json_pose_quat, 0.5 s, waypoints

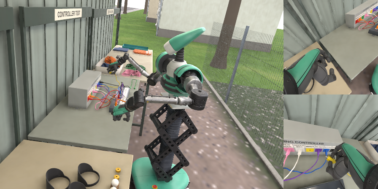R 436 -518 1018, 19 19 -96, 71 -70 0, 2, tips 18 35 105, 19 59 107, 6 45 63, -10 44 56, -22 42 51. L 487 406 1041, -16 -25 -95, -86 51 1, 12, tips 17 -28 106, 17 -66 108, 7 -44 74, -9 -40 66, -21 -39 60. Base. Camera 719 1502 1646, -27 -89 -36, -96 24 13
{"right": {"position": [0.436, -0.518, 1.018], "rotation": [0.053, -0.914, -0.382, -0.124], "gripper": 0.002, "thumb": [0.018, 0.035, 0.105], "index": [0.019, 0.059, 0.107], "middle": [0.006, 0.045, 0.063], "ring": [-0.010, 0.044, 0.056], "little": [-0.022, 0.042, 0.051]}, "left": {"position": [0.487, 0.406, 1.041], "rotation": [0.132, 0.491, -0.858, 0.071], "gripper": 0.012, "thumb": [0.017, -0.028, 0.106], "index": [0.017, -0.066, 0.108], "middle": [0.007, -0.044, 0.074], "ring": [-0.009, -0.040, 0.066], "little": [-0.021, -0.039, 0.060]}, "base": [0.000, 0.000, 0.000]}

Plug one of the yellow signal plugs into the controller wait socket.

{"right": {"position": [0.479, -0.479, 1.001], "rotation": [0.049, -0.978, -0.163, -0.124], "gripper": 0.000, "thumb": [0.020, 0.048, 0.098], "index": [0.022, 0.044, 0.098], "ring": [-0.010, 0.043, 0.056], "little": [-0.021, 0.042, 0.051]}, "left": {"index": [0.018, -0.066, 0.107], "middle": [0.007, -0.044, 0.075]}}
